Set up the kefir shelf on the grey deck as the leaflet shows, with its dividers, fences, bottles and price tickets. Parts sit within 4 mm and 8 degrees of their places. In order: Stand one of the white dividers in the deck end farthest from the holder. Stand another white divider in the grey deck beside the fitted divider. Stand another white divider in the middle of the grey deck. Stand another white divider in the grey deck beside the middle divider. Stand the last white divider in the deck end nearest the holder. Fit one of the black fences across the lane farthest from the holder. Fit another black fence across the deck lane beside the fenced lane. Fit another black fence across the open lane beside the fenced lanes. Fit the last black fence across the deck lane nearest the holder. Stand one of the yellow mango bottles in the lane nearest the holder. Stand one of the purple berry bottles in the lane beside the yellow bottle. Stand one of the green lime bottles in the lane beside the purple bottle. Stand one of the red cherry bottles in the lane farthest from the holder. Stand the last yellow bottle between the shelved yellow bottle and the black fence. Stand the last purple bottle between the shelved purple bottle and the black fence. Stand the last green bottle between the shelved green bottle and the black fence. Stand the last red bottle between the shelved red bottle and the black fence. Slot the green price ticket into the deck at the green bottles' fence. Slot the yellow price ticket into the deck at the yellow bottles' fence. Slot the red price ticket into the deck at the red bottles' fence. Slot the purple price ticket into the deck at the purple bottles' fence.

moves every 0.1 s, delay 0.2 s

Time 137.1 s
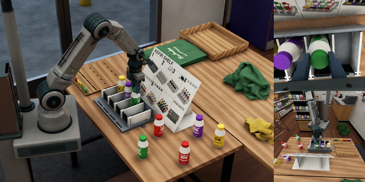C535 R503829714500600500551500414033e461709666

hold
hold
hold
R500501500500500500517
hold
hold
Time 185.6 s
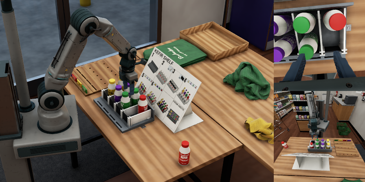C535 R495818697501600500551500414053e449699655

R534503455
R534504455
R534504455500500500504
R534505455
R534504455e517511477
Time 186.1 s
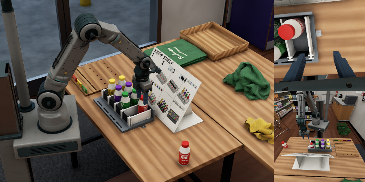C535 R512818675500600500551500414055e453701645

R534504456
R534504455
R534504455
R534504455500500500504
R534504455
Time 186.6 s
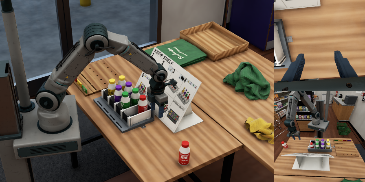C535 R529820651500600500551500414057e462707634

R534504455
R534504456
R534505456499500499503
R533507457
R531508459
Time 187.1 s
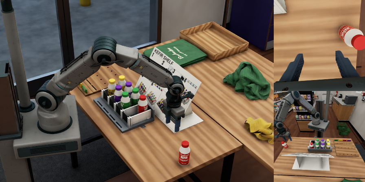C535 R546822628500600500551500414064e471716624

R524511468
R516512478
R508509490
hold
hold
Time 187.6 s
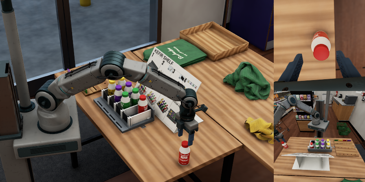C535 R558827612500600500551500414064e480728616

hold
hold
R500506500
R499512500500500500488
R499515500
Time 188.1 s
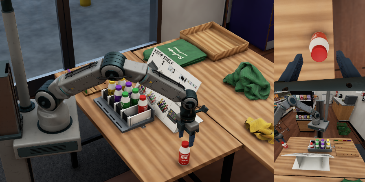C535 R559828611501600500551499414064e480729616

R500513500
R500509500
R500505500
hold
hold
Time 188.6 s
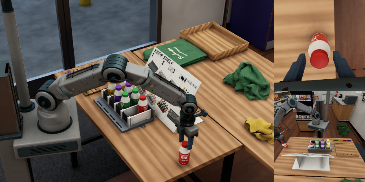C535 R558834611500600500551499414052e482732615

R500500500500500500474
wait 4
R500500500500500500492
hold
hold
R496488504500500500490
R491477511
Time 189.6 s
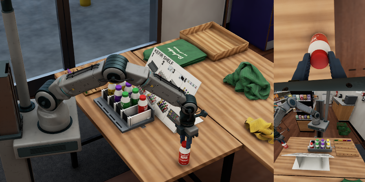C535 R558834611500600500551500414033e482732615

R481472525
R472476537e478468513
R466481544
R464484545
R463487546
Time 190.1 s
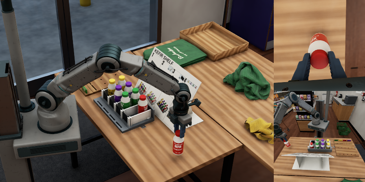C535 R550824623501600499551499414033e476722619

R464487546
R464487546
R464487546
R464487546
R464487545
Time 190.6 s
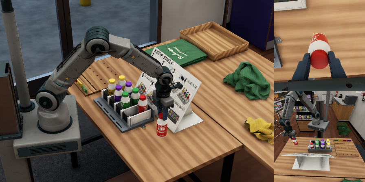C535 R532818646501600499551499414033e464708630

R464487545
R464487545
R464487546
R464488546
R465495544
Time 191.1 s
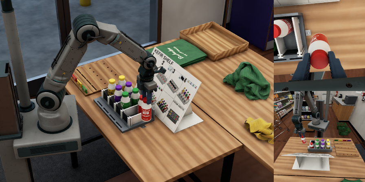C535 R514812670501600499551499414033e452700641

R468507541
R477527529
R488543516
R496544505
R499534501
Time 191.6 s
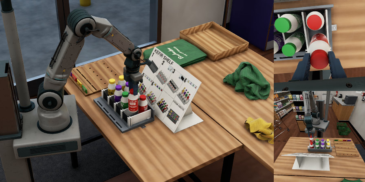C535 R499816689501600499551499414033e447697650

R499517500
R499506499
hold
R500499499
hold
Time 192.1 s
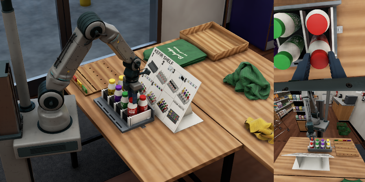C535 R499829690500600500551499414033e456703653

hold
R500501500
R500503500
R500504500
R500504500
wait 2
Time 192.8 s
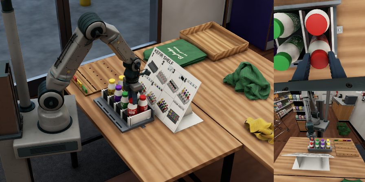C535 R499830690500600500551499414033e457703654

hold
R500500500500500500517
hold
hold
hold
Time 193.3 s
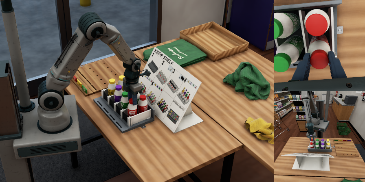C535 R499830690501600500551499414046e457704654

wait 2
R499487501e493495493
R497474503
R490462509
R481462518500500500503
R470475529
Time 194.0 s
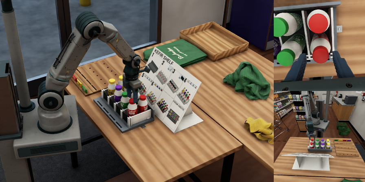C535 R498824691501600500551499414050e454702652

R463494535
R460509538
R460516538
R460518538
R459519538500500500503
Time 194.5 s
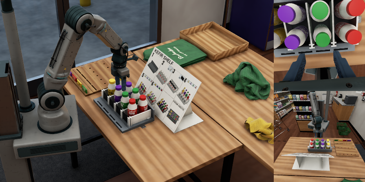C535 R482818707501600500551499414053e444697657

R460519537
R460519537
R461518537
R460518538
R460518538
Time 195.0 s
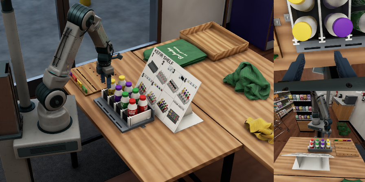C535 R461827727501600499551499414056e444701672

R460518538501500501503
R461519537
R461521536e491520536
R463526534e490523538
R468530530e489525537
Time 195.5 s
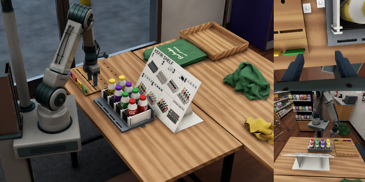C535 R442837746500600500551500414059e440708690

R478530521e491523531
R488526511e494519522
R497515504e498510511
Re499504503
hold
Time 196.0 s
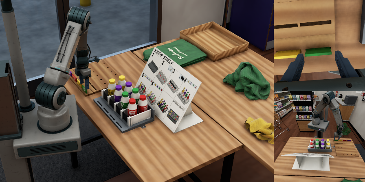C535 R430851758500600500551500414059e436720707

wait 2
R500500500
R500501500
R500503501
R500506501
R500509500
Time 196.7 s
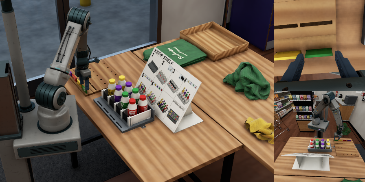C535 R430851758500600500551500414059e436721708

R500511500
R500509500
R499505500
hold
hold
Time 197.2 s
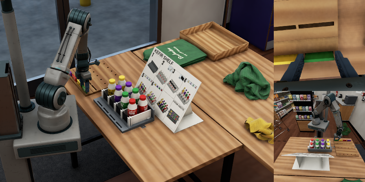C535 R430856758500600500551500414059e436724710

R501500500500500500491
hold
hold
hold
R500500500500500500494
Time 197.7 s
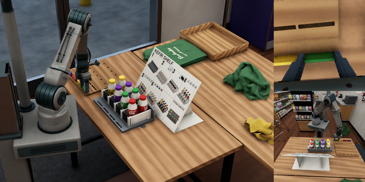C535 R430856758500600500551500414055e435724710

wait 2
R500486499
R503473495
R511466483
R521470469
R529482458
R532496452
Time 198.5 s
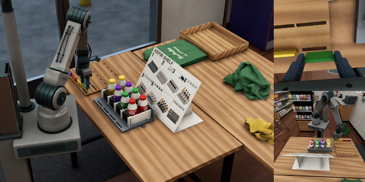C535 R432846754500600500551500414055e436718704

R534505450
R534506450e520492475
R534505450
R534505450
R534505451
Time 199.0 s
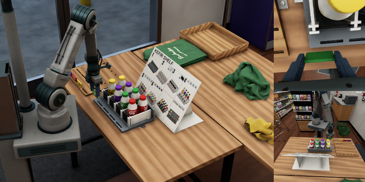C535 R449845729500600500551500414055e444709689

R534505451
R534506451
R532508453
R525512463
R516514476
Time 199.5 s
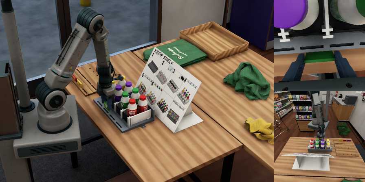C535 R466848704500600500551500414055e453707675

R507510489
R502504496
hold
hold
R501501501
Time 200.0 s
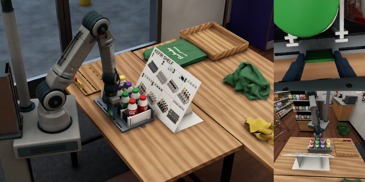C535 R472852695500600500551500414055e459710672

R501503501
R501505501
R500506500
R500507500
R500507500
R500505500
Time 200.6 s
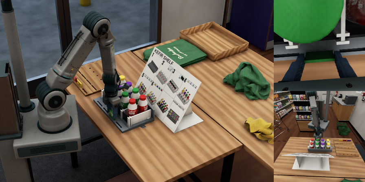C535 R472854695500600500551500414055e460711674

hold
hold
R500501500500500500510
R500501500500500500505
hold
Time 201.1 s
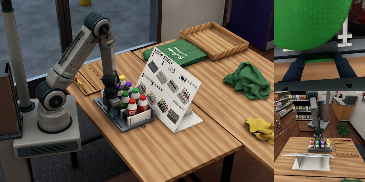C535 R472856695500600500551500414055e460713676

hold
hold
hold
R499486501
R498473503
R493461511
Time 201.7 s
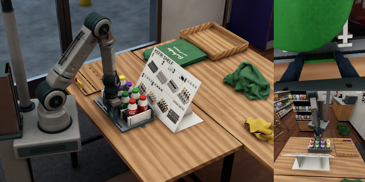C535 R472856695500600500551500414060e460713676

R486459521
R478468534e478485494
R471483542e484495511
R468497547
R467504549
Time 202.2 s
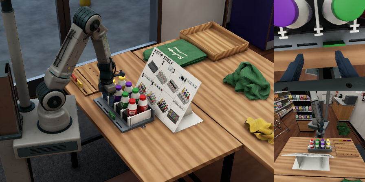C535 R465839705501600500551500414060e451703667

R467507548
R468508548
R468508547
R468507548
R468507548
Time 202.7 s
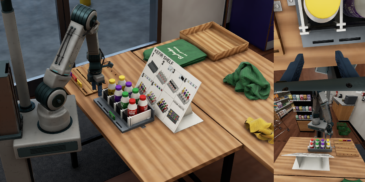C535 R449841730500600500551499414060e445707683

R468508548
R468508548
R468508548e488522531
R468509547e488524530
R470511544e487525529
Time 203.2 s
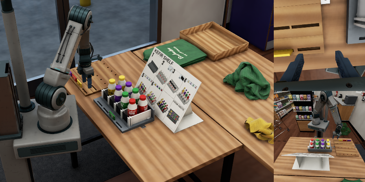C535 R433845755500600500551500414060e438716701

R477513534
R485514522
R493509511
hold
hold
